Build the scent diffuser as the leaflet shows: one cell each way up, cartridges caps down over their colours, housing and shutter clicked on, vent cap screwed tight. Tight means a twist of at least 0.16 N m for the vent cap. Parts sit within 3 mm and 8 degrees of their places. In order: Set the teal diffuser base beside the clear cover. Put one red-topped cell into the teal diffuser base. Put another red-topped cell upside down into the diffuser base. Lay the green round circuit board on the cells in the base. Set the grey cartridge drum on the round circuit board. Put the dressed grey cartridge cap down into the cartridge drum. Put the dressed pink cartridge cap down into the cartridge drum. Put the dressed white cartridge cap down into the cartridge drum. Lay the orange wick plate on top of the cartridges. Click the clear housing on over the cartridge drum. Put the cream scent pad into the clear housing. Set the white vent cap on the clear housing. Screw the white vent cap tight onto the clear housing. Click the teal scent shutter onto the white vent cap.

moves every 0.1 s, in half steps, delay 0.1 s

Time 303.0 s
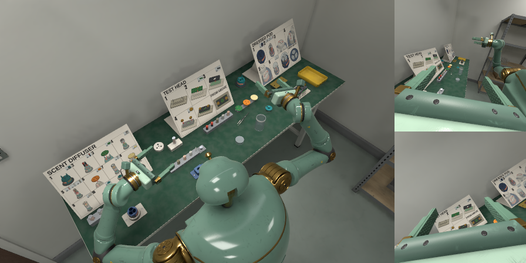C552 R563696467457507590588527539110e624752408 L452711385568508573573502432110e391766311

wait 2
R497504501498500499500
R494510503496498500500
R490518506493496501500e491506509
R485524510491496500500e489510512 L501498498
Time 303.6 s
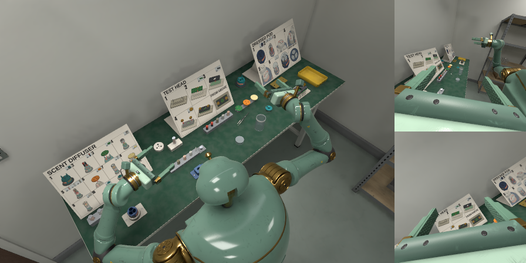C552 R562698468456510589587528540110e624753408 L451711385568508573573502432110e391766310

R480532512488494498500e488510514
R474538511485492499500e484510517
R467544512483490498500e483512518
R460548511481488497500e480510521
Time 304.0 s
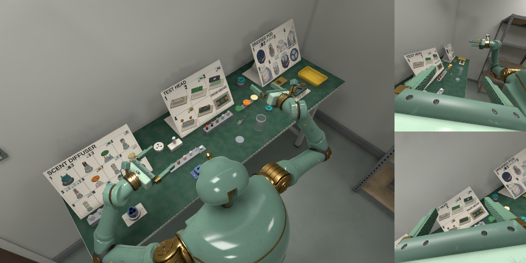C552 R556706470451520585585532542110e621755412 L452711385568508573573502432110e391766311

R454552510480488494500e479510523
R448556504479486493500e475510525
R443558501477484492500e473510529
R436560498478482491500e470508532
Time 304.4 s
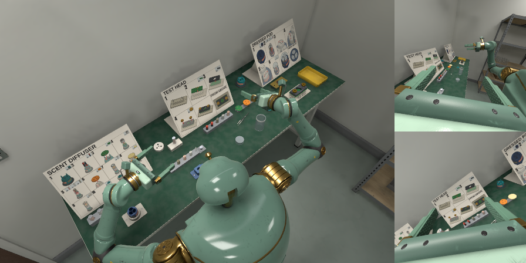C552 R545718472444534575582535545110e616757417 L452711385568508573573502432110e391766310

R431560493477480488500e466506534
R431558486478478486500e464502533
R430558479479478484500e464498533
R430558474481478481500e463496535
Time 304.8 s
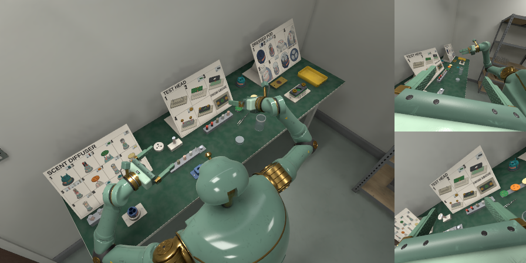C552 R529731469438551559578534552110e608758424 L452711385568508573573502432110e391766310

R432556471482478479500e461490536
R437552469483478477500e464486533
R443548466485478476500e464484531
R451546465485480476500
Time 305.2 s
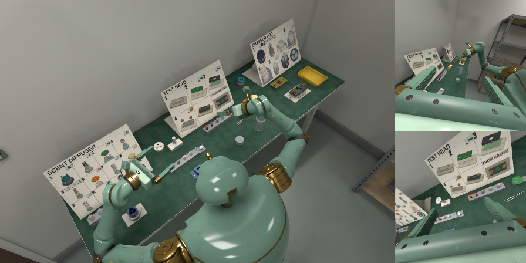C552 R515742463440568542575528560110e600755431 L452711385568508573573502432110e391766310

R458546464488482476500
R466544466491482475500e472476524
R473540470492484473500e474472523
R483534473493488474500e474470520
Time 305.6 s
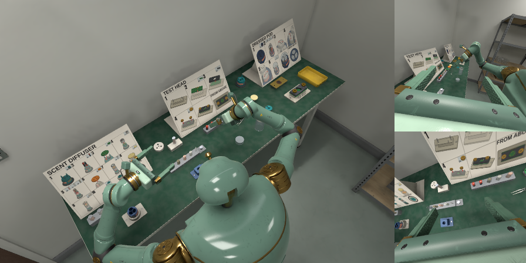C552 R508752456451582530571518568110e594750437 L452711385568508573573502432110e391766311

R488530476495490475500e477472517
R493528478496490478500e482474513
R497526485495492479500e485476510
R502522488497496480500e484476509
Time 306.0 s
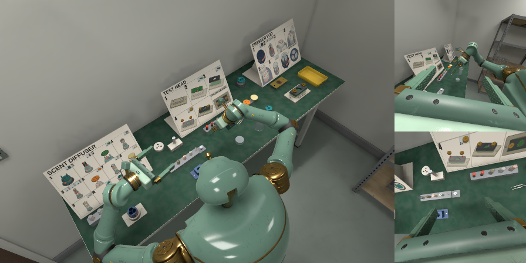C552 R506758452464590524569508572110e590744440 L452711385568508573573502432110e391766310

R504516488499496484500e489480508
R503512490499496488500e493484505
R503510495498498490500e494486503
R504506497499500493500
